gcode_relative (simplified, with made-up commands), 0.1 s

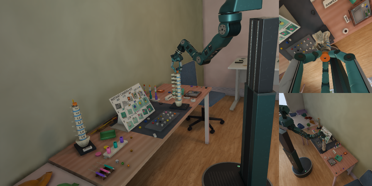R 385 -449 357, 0 0 -100, -100 0 0, 22, tips 0 -20 152, 16 9 152, -18 10 152. Base. Camera 474 1413 841, 14 -93 -33, -99 -11 -12

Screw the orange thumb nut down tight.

G91 G1 X0.0 Y0.5 Z0.0 A0.0 B0.2 C-4.5 S7.8
